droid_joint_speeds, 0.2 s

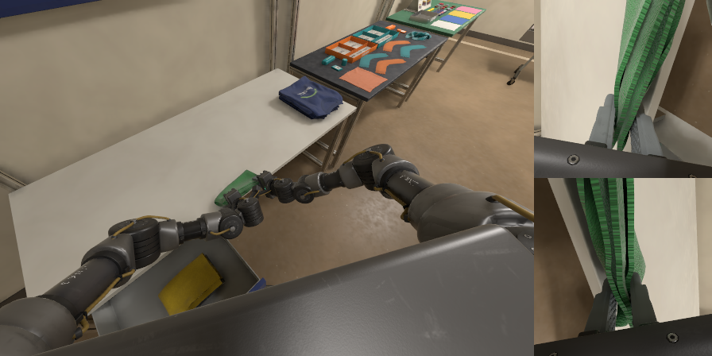R joints 57 24 -117 77 17 -31 -5, 619 -94 877, 72 40 -57, 50 27 82, 16. L joints 46 4 -100 78 18 -96 10, 539 40 903, 69 35 -64, -57 -29 -77, 17. Torso joints 917. Base. Head -14 54. Camera 121 -18 1602, 56 -14 -81, -25 -97 0

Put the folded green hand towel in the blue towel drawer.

[0.35, 0.16, 0.17, 0.58, -0.88, -0.42, 0.45, 0.90, -0.07, 0.13, 0.40, 0.45, -0.08, -0.17, -0.31, 0.89, 0.001, 0.000, 0.000, 0.00, 0.00, 0.00]
